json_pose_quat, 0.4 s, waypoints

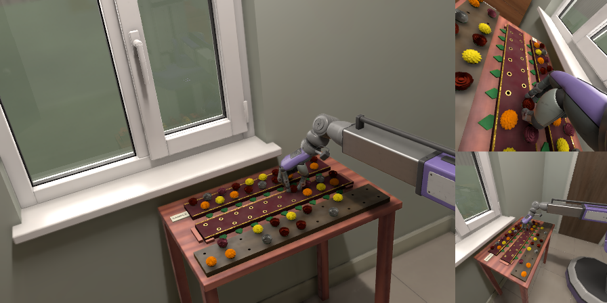R 730 364 33, 0 0 -100, 28 96 0, 20, tips 15 29 122, 24 63 123, 6 64 123, -8 28 64, -17 31 56. Camera -427 711 804, 88 -11 -46, -19 -97 -12
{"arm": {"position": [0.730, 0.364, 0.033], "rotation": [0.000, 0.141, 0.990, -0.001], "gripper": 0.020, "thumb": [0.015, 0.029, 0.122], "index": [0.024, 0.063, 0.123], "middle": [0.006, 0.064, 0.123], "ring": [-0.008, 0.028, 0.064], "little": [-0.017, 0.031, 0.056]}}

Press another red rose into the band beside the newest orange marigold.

{"arm": {"position": [0.731, 0.364, 0.035], "rotation": [0.000, 0.141, 0.990, -0.002], "gripper": 0.022, "thumb": [0.015, 0.028, 0.122], "index": [0.024, 0.065, 0.123], "middle": [0.006, 0.065, 0.123], "ring": [-0.008, 0.028, 0.063], "little": [-0.016, 0.031, 0.057]}}
